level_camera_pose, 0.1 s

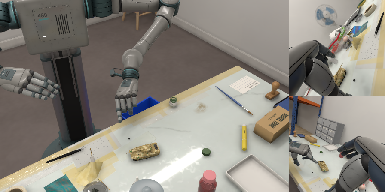R -314 566 729, 54 81 24, 81 -41 -42, 93, tips 15 -10 122, 21 103 119, 4 105 123, -13 105 119, -28 101 98. L -74 737 792, 11 88 -47, 29 43 86, 60, tips 15 7 122, 15 -101 119, 6 -37 87, -9 -32 78, -18 -32 70. Camera 1565, 0 63 78, 100 1 0
R422641432554581524581459458093t500500500i500500500m500500500r500500500l500500500 L482684448511588453529543586060t500500500i500500500m500500500r500500500l500500500

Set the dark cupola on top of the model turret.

R422642432 L482687445507593465527532591045t500489499i500510501
